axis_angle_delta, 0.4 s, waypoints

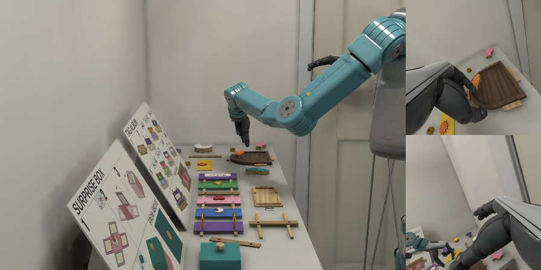R 457 -90 317, 11 93 -35, 97 -3 24, 96, tips 15 -12 123, 21 106 124, 4 106 125. L 564 211 92, -8 -18 -98, -83 56 -3, 23, tips 14 -21 124, 15 -74 125, 6 -43 74. Base. Camera -651 1542 552, 71 -66 -24, -68 -73 -2

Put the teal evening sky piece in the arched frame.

right position: 0.0 0.0 0.0
left position: -5.8 3.6 -1.5; rotation: 0.00 0.02 -1.00 27.5; gripper: 2.3; thumb: 0.0 -0.1 0.0; index: 0.0 0.0 0.0; middle: 0.0 0.0 0.0
base: 0.0 0.0 0.0
